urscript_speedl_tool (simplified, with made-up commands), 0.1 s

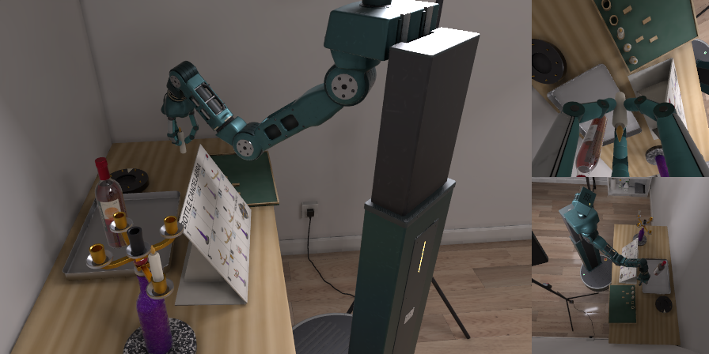R -282 633 1270, -1 100 1, 60 1 -80, 14, tips 0 -16 150, 13 7 150, -13 8 150. Base. Camera 901, -1 52 85, 100 2 0

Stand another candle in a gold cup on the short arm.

speedl(in_tool([-0.204, 0.150, -0.090, 0.07, -0.03, -0.43]), a=5)
rq_move(255)
set_thumb([0.000, 0.000, 0.000])
set_index([0.000, 0.000, 0.000])
set_middle([0.000, 0.000, 0.000])
set_base([0.000, 0.000, 0.00])
